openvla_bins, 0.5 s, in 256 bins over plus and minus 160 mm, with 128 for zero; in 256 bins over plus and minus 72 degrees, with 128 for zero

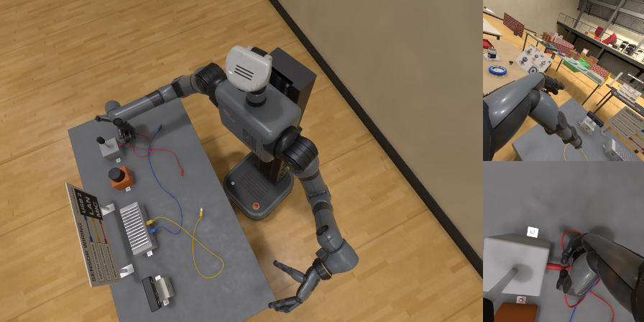R -621 -91 1399, 4 96 28, 4 -28 96, 2, tips 17 33 107, 25 60 108, 6 43 71, -13 40 63. L 106 381 799, -87 7 48, 13 -92 37, 96, tips 17 13 122, 29 -106 123, 6 -107 125, -18 -107 121. Base. Camera 1287, -4 -36 -93

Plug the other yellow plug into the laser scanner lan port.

130 111 120 128 128 128 33 128 128 127 128 129 128 128 128 129 128 129 129 129 128 128 128 128 128 255 128 128 128 128 128 128 128 128 128 128 128 128 128 128 128
